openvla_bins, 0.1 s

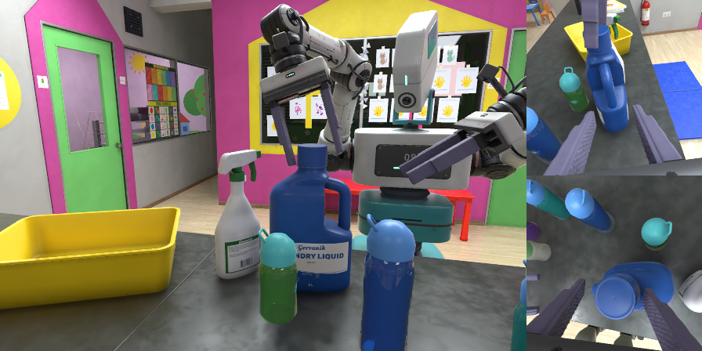R 98 -43 622, 25 97 -5, -89 25 38, 85. L 280 -6 612, -80 52 28, 20 -20 96, 55. Camera 358, -1 -98 -21

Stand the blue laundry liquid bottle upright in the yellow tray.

129 128 128 108 98 123 169 128 128 128 128 128 128 110
